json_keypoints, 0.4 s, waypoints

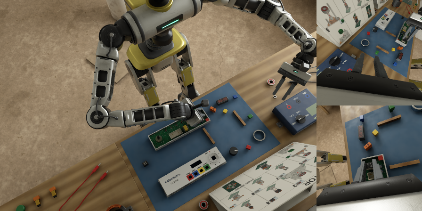R 379 -27 896, -5 57 -82, 100 -4 -9, 20. L 515 257 980, 26 -72 -64, -94 -34 0, 29. Base. Camera 767 -363 1958, -43 17 -89, 51 86 -9
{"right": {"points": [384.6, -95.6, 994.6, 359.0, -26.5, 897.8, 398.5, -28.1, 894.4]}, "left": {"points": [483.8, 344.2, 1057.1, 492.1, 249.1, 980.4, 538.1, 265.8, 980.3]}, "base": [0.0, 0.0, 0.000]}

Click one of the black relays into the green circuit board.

{"right": {"points": [371.8, -110.3, 982.8, 365.6, -30.5, 892.8, 385.9, -31.6, 892.7]}, "left": {"points": [483.2, 342.9, 1057.1, 491.6, 247.9, 980.3, 537.6, 264.6, 980.2]}, "base": [-0.4, 0.0, 0.000]}
